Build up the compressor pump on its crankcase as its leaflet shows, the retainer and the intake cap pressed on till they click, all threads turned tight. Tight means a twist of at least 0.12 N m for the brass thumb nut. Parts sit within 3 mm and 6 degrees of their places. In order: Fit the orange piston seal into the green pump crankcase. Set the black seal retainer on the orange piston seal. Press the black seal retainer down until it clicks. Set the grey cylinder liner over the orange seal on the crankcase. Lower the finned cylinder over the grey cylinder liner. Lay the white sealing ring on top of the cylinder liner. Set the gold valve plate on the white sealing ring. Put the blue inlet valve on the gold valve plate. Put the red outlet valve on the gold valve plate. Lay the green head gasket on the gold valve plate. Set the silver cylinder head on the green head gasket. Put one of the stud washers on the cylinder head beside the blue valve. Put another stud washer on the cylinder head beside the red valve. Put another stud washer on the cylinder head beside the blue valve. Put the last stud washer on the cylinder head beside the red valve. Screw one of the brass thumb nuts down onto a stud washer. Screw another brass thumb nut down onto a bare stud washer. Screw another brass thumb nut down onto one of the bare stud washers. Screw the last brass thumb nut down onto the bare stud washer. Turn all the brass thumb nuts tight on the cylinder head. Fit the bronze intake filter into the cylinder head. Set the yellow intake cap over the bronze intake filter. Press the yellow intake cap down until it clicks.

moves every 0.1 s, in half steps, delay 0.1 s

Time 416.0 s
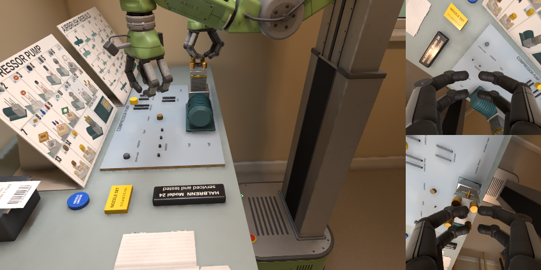C533 R502569472507599490581500559013t519485631i518515631m482515630r482486630e565519514 L467568400500600500431500573015t519515631i518484631m482485630r482515630e541525411

R514500514500384500500e492494494
R509498515500384500500e492492494
R506498516500384500500e493492495
R502500516500384500500e493494495
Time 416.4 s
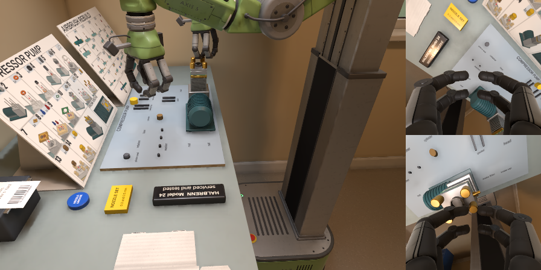C533 R504569475512599499512500599013t519485631i518515631m482515630r482486630e563518513 L467568400500600500431500573015t519515631i518484631m482485630r482515630e541525411

R499500517500384500500e494498498
R496500516500384500500e498496499
R494502515500384500500e500498500
R493504512500392500500
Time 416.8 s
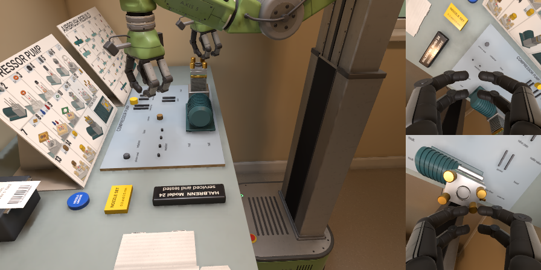C533 R503570478509599508434500575013t519485631i518515631m482515630r482486630e563517513 L467568400500600500431500573015t519515631i518484631m482485630r482515630e541525411

R495504507500430500500
hold
R504500502500496500500
R504500502
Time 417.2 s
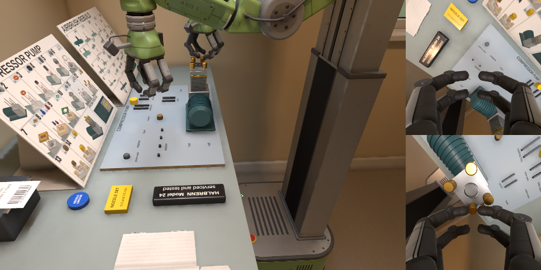C533 R502570479506599510414500551013t519485631i518515631m482515630r482486630e563516513 L467568400500600500431500573015t519515631i518484631m482485630r482515630e541525411

Ri500497499m500497500r500502500
R502500501500502500500i500495499m500495500r500504500
R502498501500504500500i500495500
R502500501500508500500i500501500m500495500r500504500
R504500500500510500500m500495500r500504500
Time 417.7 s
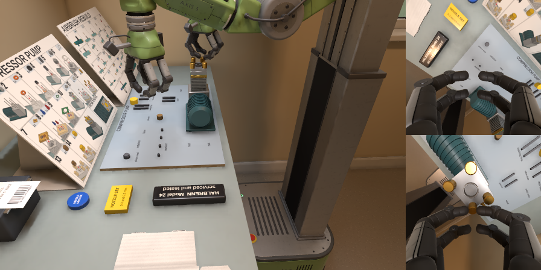C533 R502570479507599510415500553011t519485631i518512631m482510630r482489630e563516513 L467568400500600500431500573015t519515631i518484631m482485630r482515630e541525411

R504500500500514500500i500501499m500495500r500504500
R505500498500524500500m500496500r500504500
R506500496500542500500t500502499i500499499m500499499r500500499
R507498494500560500500t500504498i500495498m500497497r500503498
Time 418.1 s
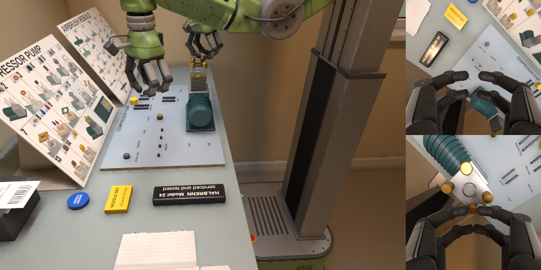C533 R502571479508599509424500565012t519485631i518514630m482506631r482493631e563517513 L467568400500600500431500573015t519515631i518484631m482485630r482515630e541525411

R508498492499584502500i500494498m500496497r500504497
R509500489499604502500t500504499m500495498r500505498
R508500486500616500500t500504498i500494497m500495497
R504500484500618500500t500505498i500492497m500494497r500506497e498522499
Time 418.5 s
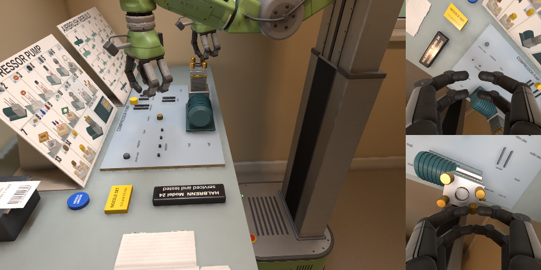C533 R504570476511599502478500597010t519487631i518513630m482505630r482493630e562522513 L467568400500600500431500573015t519515631i518484631m482485630r482515630e541525411

R501502483500616500500t499506497i500491495m500493496r500507496
R498502484500616500500i500490495m500492496r500508496e502522501
R495502485498616499500
R493502486498616499500
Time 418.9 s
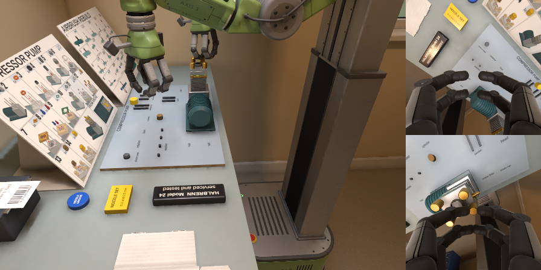C533 R503570473509599493558500581010t518487631i518513630m482505630r482493630e563527513 L467568400500600500431500573015t519515631i518484631m482485630r482515630e541526411

R489502489500616500500
R487502490500616500500
R485502494500616500500
R484502496498616499500
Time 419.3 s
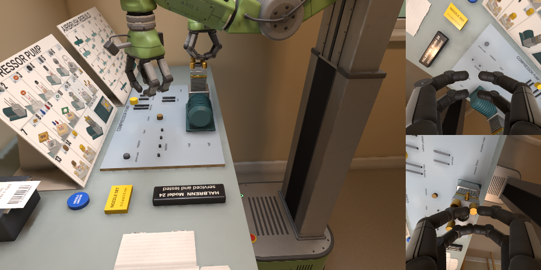C533 R500570472501599488599500511010t518488631i518514630m482505630r482494630e563534514 L468568400500600500431500573015t519515631i518484631m482485630r482515630e541526411

R485502500500616500500
R486502503500616500500
R486502507500616500500
R487502510499616502500
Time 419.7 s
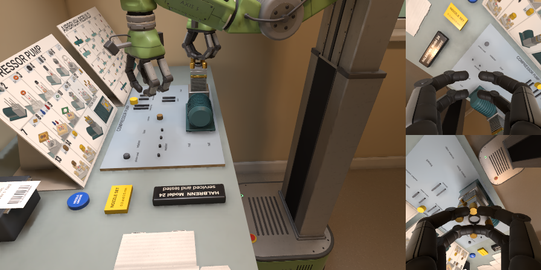C533 R497570473492599491574500433010t518487630i518514630m482505630r482494630e563538514 L468568400500600500431500573015t519515631i518484631m482485630r482515630e541526411

R489502511499616502500
R492502514500616500500
R496502516500616500500e495492496
R498502514502618501500e498478499
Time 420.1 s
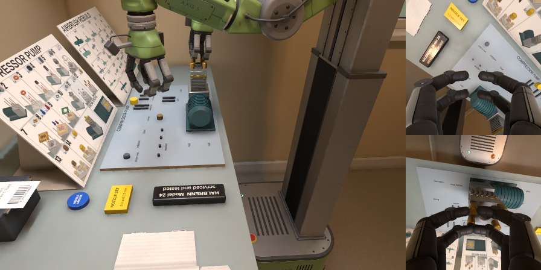C533 R496570475488599499500499400010t518487630i518513630m482505630r482494630e562539513 L468568400500600500431500573015t519515631i518484631m482485630r482515630e541526411

R503502514502618501500e500470500
R506502516502616501500e500468500
R512502514499616502500e502464501
R514502512499616502500e502462501
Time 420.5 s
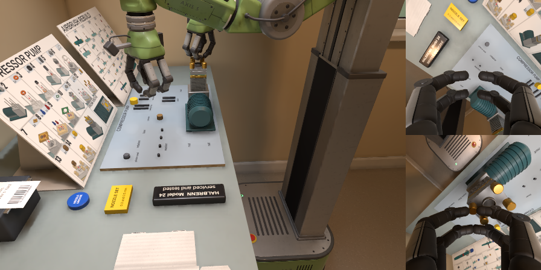C533 R497570478492599509426500433010t518487630i518513630m482505630r482494630e562532513 L467568400500600500431500573015t519515631i518484631m482485630r482515630e541525411

R518502510500618500500e498472499
R517502507502610501500t501506497i499490495
R511502505502570501500i499490495
R507504505i498490495
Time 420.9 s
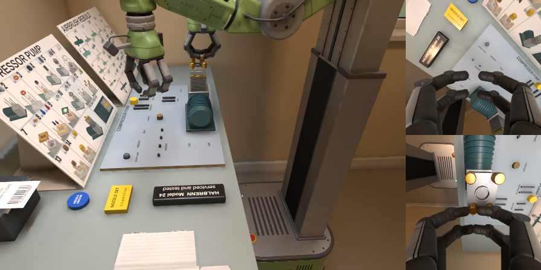C533 R499570479500599512400500506010t518487631i518513630m482505630r482494630e562529512 L467568400500600500431500573015t519515631i518484631m482485630r482515630e541525411

Ri498490495
R504504506501500498500i498490495
Ri498490495
Ri498490495
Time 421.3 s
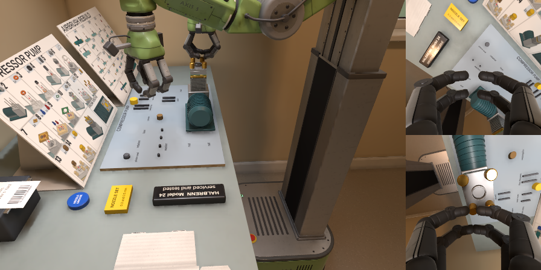C533 R500570479501599512401500511010t519487631i518513630m482505630r482494630e562529512 L467568400500600500431500573015t519515631i518484631m482485630r482515630e541525411

R502500501500500500500i498490495 L502494501
Ri498490495
Ri498490495
R501500503i498490495
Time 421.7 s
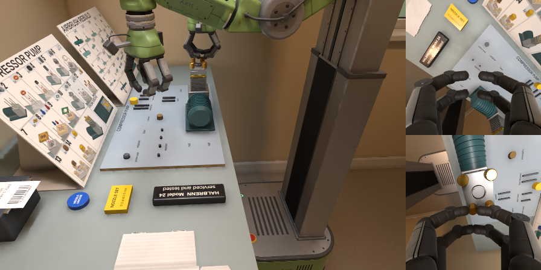C533 R500570479501599511401499511010t519487631i518512631m482505630r482494630e562529512 L467567400500600500431500573015t519515631i518484631m482485630r482515630e541525411

R502500501500500500500i498490495 L502494501
Ri498491494
Ri498491494
Rm500493496r500507496
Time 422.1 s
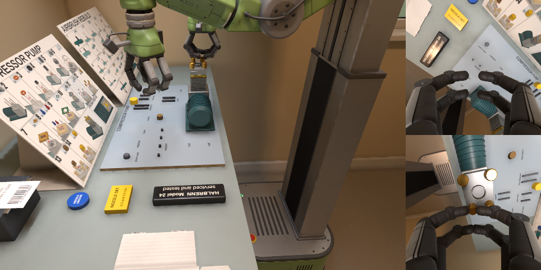C533 R500570479500599511401499511010t519487631i518512631m482505630r482494630e562529512 L467567400500600500431500573015t519515631i518484631m482485630r482515630e541525411

Rt500506497m500494496r500506496
Rt500503498i500496497m500498498r500502498
R503500503501502498500t500499500i500501500m500501500r500499500
R502498505m500503500r500497500
Rt500498500i500502500m500503500r500497500
R503492503t500497500i500503500m500503500r500497500
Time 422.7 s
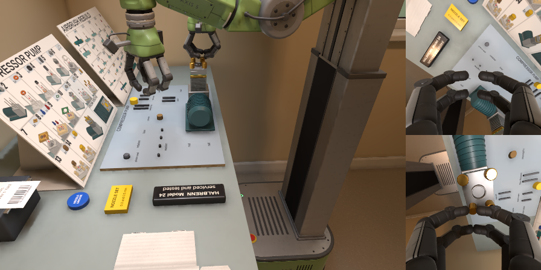C533 R500570480501599512401500512011t519486631i518513631m482507630r482492630e562529512 L467567400500600500431500573015t519515631i518484631m482485630r482515630e541525411

R502482501500498500500t500495500i500506500m500507500r500493500
R503476499498484499500m500510500r500491500e502474501
R502476496496462498500i500503500e507466505
R500482496492434499500t500500499r500496501e510474506
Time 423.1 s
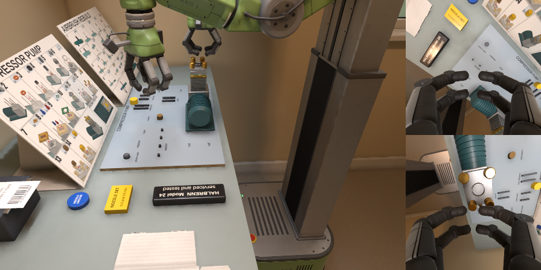C533 R500567480501599511400501504021t519481631i518518631m482515630r482484630e562524513 L467567400500600500431500573015t519515631i518484631m482485630r482515630e541525411

R497490492489408500500m500502501
R498496490488394502500
R498500490490392502500
R498500490491392507500
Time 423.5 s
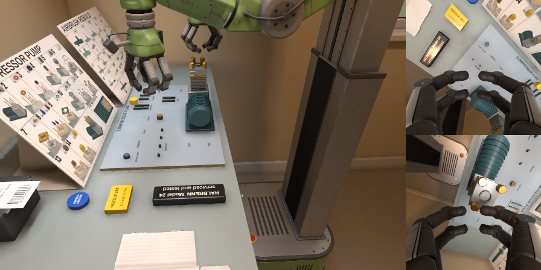C533 R499565478496600503419498441021t519482630i518518631m482518631r482482631e565523515 L467567400500600500431500573015t519515631i518484631m482485630r482515630e541525411

R498500490492390510500
R498500490493390512500
R498500490496390516500
R498498488497392518500
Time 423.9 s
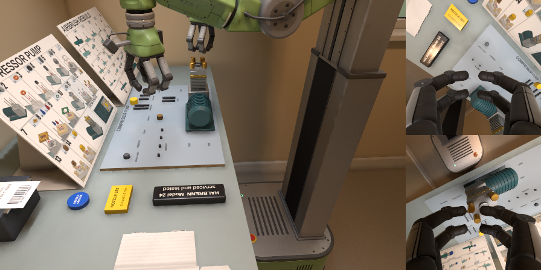C533 R498565475491599492485490402021t519482630i518518631m482518631r482482631e569523517 L467567400500600500431500573015t519515631i518484631m482485630r482515630e541525411

R498500490498394521500
R498500490499394523500e515506506
R499500491501398524500e515512506 Le498500499
R499506493502420520500
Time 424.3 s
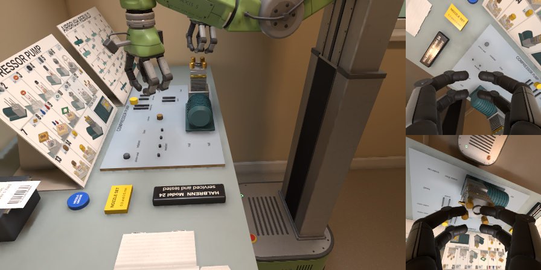C533 R497565472486597482559493420021t519482630i518518631m482518631r482482631e572524518 L467567400500600500431500573015t519515631i518484631m482485630r482515630e541525411

R500516496501452513500
R501524498501478507500
R502524501500492504500
R502516501
